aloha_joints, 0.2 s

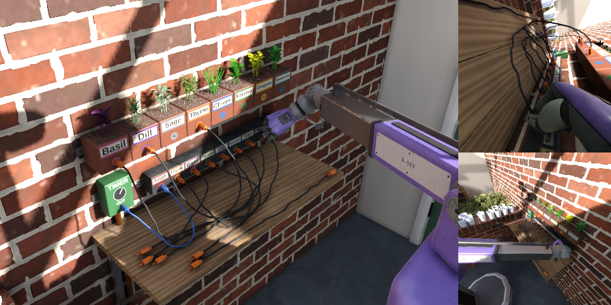R joints 31 81 271 51 -74 -140, 805 -283 86, 60 -6 -80, 10 100 0, 0, tips 20 43 124, 17 53 120, 7 33 71, -7 29 64, -17 31 57. Torso joints 709. Base. Camera -28 817 878, 58 -62 -53, -73 -68 0
[0.542, 1.419, 0.271, 0.892, -1.298, -2.437, 0.00, 0.020, 0.043, 0.124, 0.017, 0.053, 0.120, 0.007, 0.033, 0.071, -0.007, 0.029, 0.064, -0.017, 0.031, 0.057, 0.709, 0.000, 0.000, 0.000]

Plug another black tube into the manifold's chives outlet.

[0.544, 1.424, 0.264, 0.892, -1.298, -2.435, 0.00, 0.019, 0.071, 0.110, 0.021, 0.033, 0.111, 0.007, 0.032, 0.070, -0.008, 0.029, 0.063, -0.016, 0.031, 0.058, 0.709, 0.000, 0.000, 0.000]
